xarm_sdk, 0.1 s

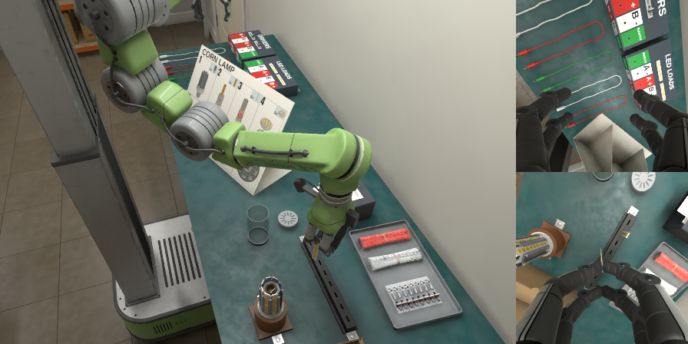R 373 -526 961, 0 0 -100, 86 51 0, 0, tips 18 -5 146, 18 7 146, -18 5 145, -18 -5 145. L 370 437 1039, 8 -7 -99, 92 -39 10, 80, tips 18 48 147, 18 -48 147, -18 -48 147, -18 48 147. Base. Camera 100 -925 1656, 21 66 -72, 95 -31 -1
right.set_servo_cartesian([373.3, -526.0, 960.7, -179.9, 0.2, 120.4])
right.set_gripper_position(0)
right.move_thumb(18.4, -5.4, 146.1)
right.move_index(18.4, 7.1, 146.1)
right.move_middle(-18.4, 5.1, 145.2)
right.move_ring(-18.4, -5.1, 145.4)
left.set_servo_cartesian([369.8, 436.8, 1039.1, 174.5, 1.8, 67.1])
left.set_gripper_position(539)
left.move_thumb(18.4, 48.3, 147.0)
left.move_index(18.4, -47.6, 146.9)
left.move_middle(-18.4, -47.6, 146.9)
left.move_ring(-18.4, 47.6, 146.9)
base.move(0.0, 0.0, 0.0)

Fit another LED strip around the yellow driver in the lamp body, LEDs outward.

right.set_servo_cartesian([351.5, -539.2, 981.8, -179.8, -0.1, 145.4])
right.move_thumb(18.4, 10.4, 137.7)
right.move_index(18.4, -16.2, 133.9)
right.move_middle(-18.4, -15.0, 134.2)
right.move_ring(-18.4, 15.8, 133.5)
left.set_servo_cartesian([369.9, 436.6, 1039.2, 174.6, 1.7, 67.1])
left.set_gripper_position(541)
left.move_thumb(18.4, 48.5, 147.0)
left.move_index(18.4, -48.4, 146.9)
left.move_middle(-18.4, -48.4, 146.9)
left.move_ring(-18.4, 48.4, 146.9)
base.move(0.2, -0.1, 0.0)
